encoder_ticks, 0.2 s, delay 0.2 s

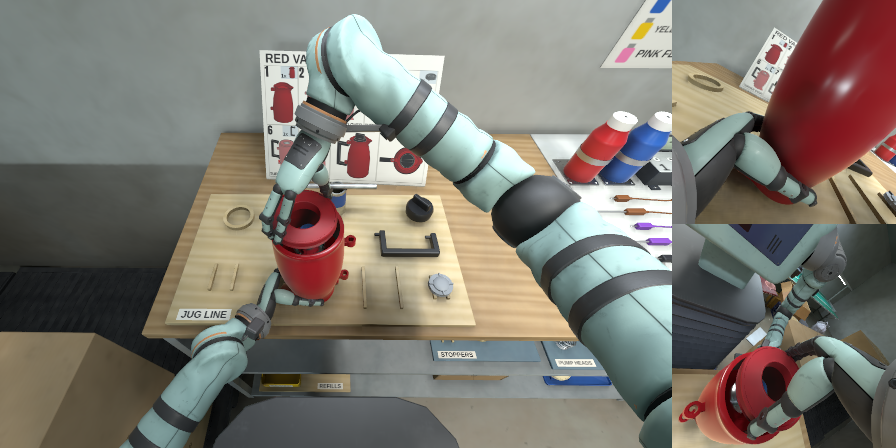R joints 73 18 -40 85 146 -125 -15, 381 48 1087, -3 2 -100, -75 66 4, 81, tips 13 -14 102, 18 92 103, 4 90 105. L joints -10 18 -28 115 32 -18 68, 379 47 890, 29 -93 -24, -95 -30 0, 81, tips 12 7 104, 18 -92 102, 4 -86 105. Torso joints 297. Base. Head 0 48. Camera 108 1 1418, 61 0 -79, 0 -100 0
2882,2248,1596,3016,3709,623,1882,81,13,-14,102,18,92,103,4,90,105,1937,2257,1728,3360,2412,1840,2822,81,12,7,104,18,-92,102,4,-86,105,297,0,0,2048,2048,2594

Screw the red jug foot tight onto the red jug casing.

2883,2248,1592,3010,3712,621,1883,77,13,1,105,17,72,108,5,79,107,1938,2255,1728,3360,2412,1836,2824,69,14,-19,107,18,-79,106,4,-68,105,297,0,0,2048,2049,2594
